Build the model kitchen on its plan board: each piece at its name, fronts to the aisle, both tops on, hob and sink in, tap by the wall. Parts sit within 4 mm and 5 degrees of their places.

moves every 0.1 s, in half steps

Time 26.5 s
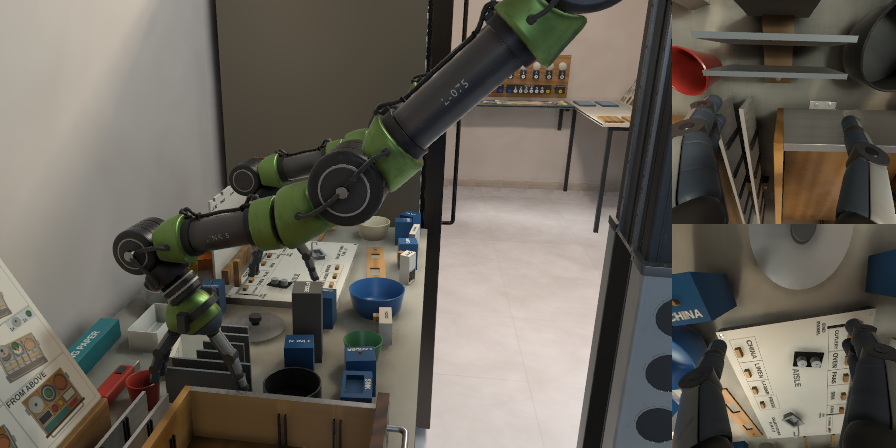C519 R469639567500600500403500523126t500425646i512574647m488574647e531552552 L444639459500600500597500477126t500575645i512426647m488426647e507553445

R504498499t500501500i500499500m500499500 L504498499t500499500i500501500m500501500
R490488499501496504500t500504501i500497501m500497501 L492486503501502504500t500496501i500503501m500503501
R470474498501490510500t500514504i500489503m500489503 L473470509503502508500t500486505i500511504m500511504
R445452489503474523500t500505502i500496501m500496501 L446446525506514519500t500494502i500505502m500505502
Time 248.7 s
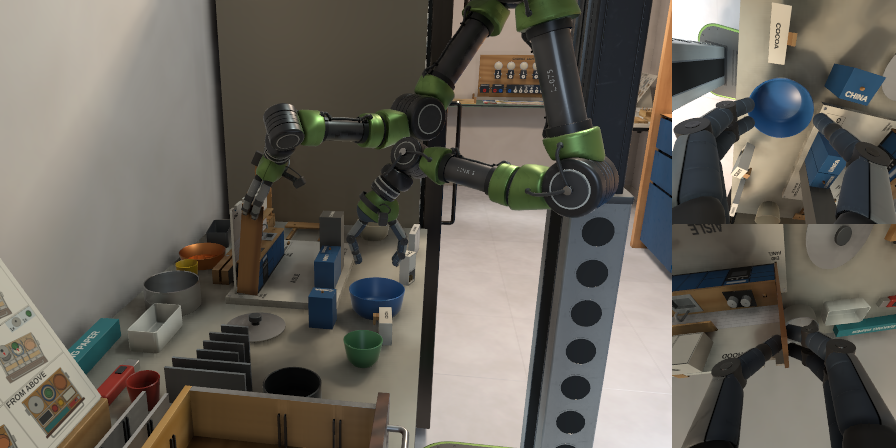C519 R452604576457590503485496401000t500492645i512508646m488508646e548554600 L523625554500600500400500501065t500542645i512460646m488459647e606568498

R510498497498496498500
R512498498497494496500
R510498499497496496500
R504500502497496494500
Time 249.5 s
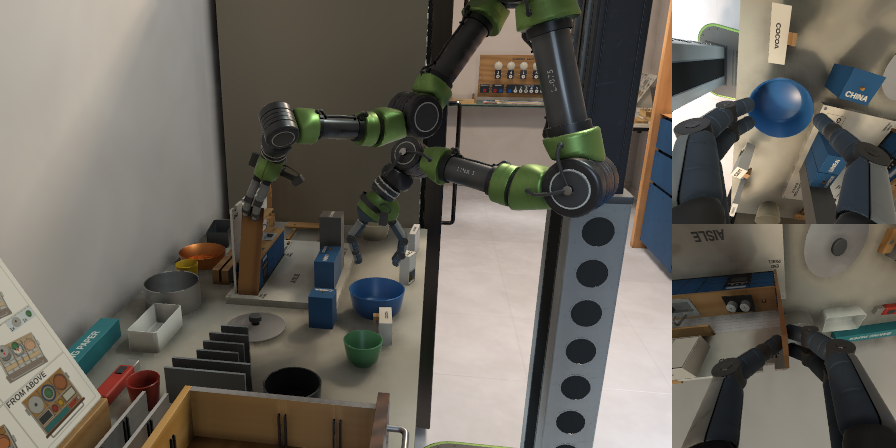C519 R451605576463593499487494401000t500492645i512508646m488508646e546552600 L523625555500600500400500501065t500542645i512460646m488459647e606568498

R474508511495500491500
R479510509497500494500
R483508508499500496500
R491506505
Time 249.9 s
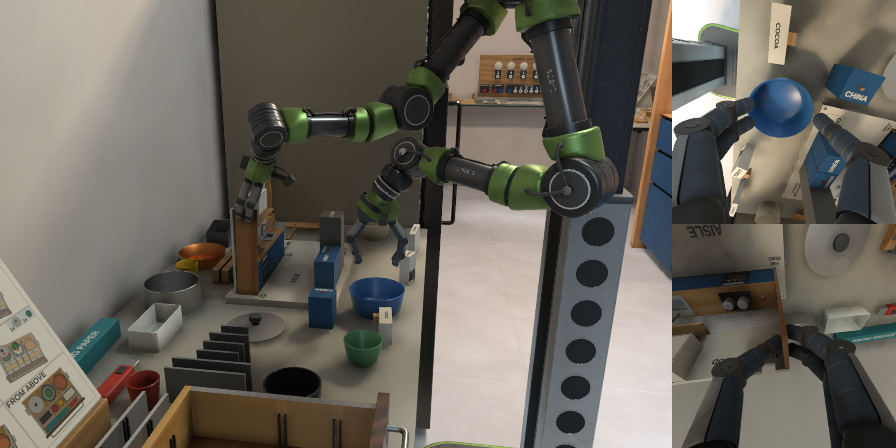C519 R447607577467594498487493401000t500492645i512508646m488508646e541548600 L522625555500600500400500501065t500542645i512460646m488459647e606568498

hold
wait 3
Rt500508497i500492497m500492497
Rt500499500i500499500m500499500
Rt500499500i500501500m500501500
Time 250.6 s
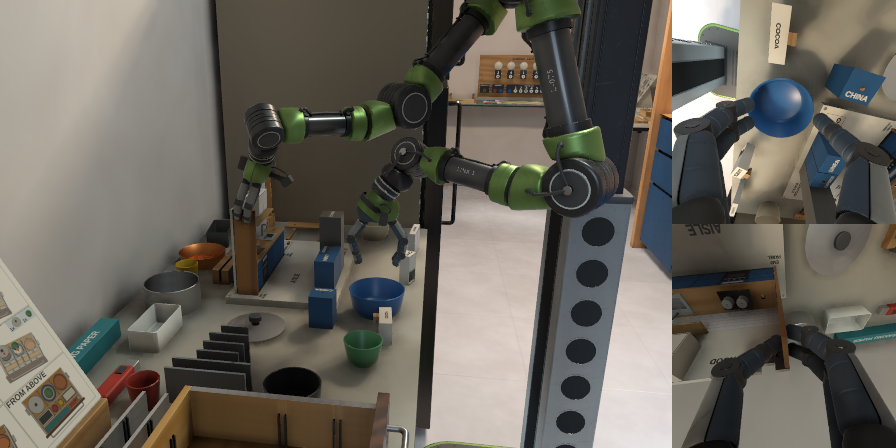C519 R447607577468595498487493401002t500490645i512509647m488509647e540548599 L523625554500600500400500501065t500542645i512460646m488459647e606568498

Rt500498500i500503500m500503500
Rt500497500i500504500m500504500
Rt500492500i500508500m500508500
Rt500491500i500508500m500508500
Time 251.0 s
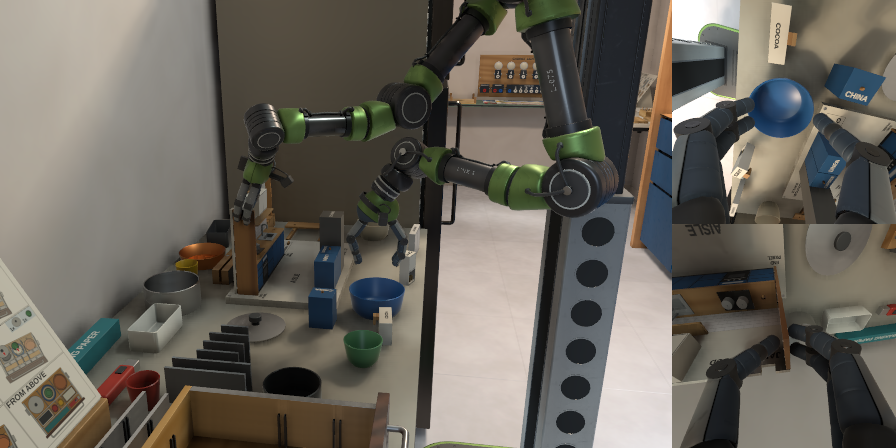C519 R447608577468595498487493401012t500485645i512514647m488514647e540548599 L522625555500600500400500501065t500542645i512460646m488459647e606568498

hold
hold
hold
R502488500i500501500m500501500
R502468500
